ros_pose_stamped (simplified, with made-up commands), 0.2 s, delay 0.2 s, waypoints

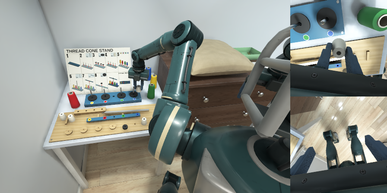R 352 -21 1063, 0 0 -100, 0 -100 0, 110. L 369 523 885, 0 0 -100, 30 -95 0, 29. Base. Camera -216 168 1417, 66 35 -66, 50 -87 4
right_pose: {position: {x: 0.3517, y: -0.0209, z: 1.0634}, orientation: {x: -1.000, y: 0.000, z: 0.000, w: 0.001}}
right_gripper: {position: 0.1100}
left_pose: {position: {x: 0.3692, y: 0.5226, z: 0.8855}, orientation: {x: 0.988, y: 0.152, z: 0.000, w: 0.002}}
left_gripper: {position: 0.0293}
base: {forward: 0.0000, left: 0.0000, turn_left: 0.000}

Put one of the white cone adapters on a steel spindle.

right_pose: {position: {x: 0.3519, y: -0.0209, z: 1.0634}, orientation: {x: -1.000, y: 0.001, z: 0.000, w: 0.000}}
left_pose: {position: {x: 0.3920, y: 0.5757, z: 0.8894}, orientation: {x: 0.996, y: 0.089, z: 0.001, w: 0.001}}
left_gripper: {position: 0.0195}
base: {forward: 0.0002, left: -0.0001, turn_left: 0.000}
